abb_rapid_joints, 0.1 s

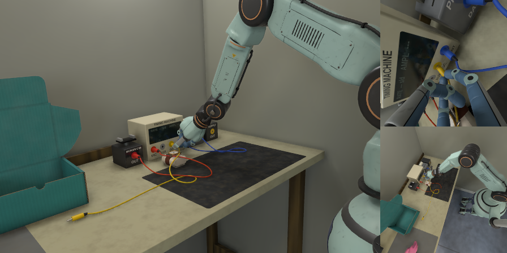R joints 11 48 94 144 22 34, 699 -85 49, 77 6 -64, -64 11 -76, 16, tips 0 28 101, 8 6 145, -9 5 145. Torso joints 290. Base. Camera -154 630 391, 71 -66 -24, -69 -73 -5
MoveAbsJ [10.7,47.6,94.2,144.3,21.7,34.4], vmax, fine, tool0;
g_MoveTo 16.0;
Set_thumb [0.0,28.0,101.0];
Set_index [7.7,5.7,145.1];
Set_middle [-9.0,5.2,145.5];
Set_torso [290.0];
Set_base [0.0,0.0,0.0];

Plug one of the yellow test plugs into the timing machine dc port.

MoveAbsJ [10.5,49.0,90.5,141.6,20.3,37.4], vmax, fine, tool0;
g_MoveTo 1.0;
Set_thumb [0.0,27.8,100.6];
Set_index [-2.1,-2.1,138.7];
Set_middle [2.1,-3.2,139.3];
Set_base [0.2,0.0,0.0];
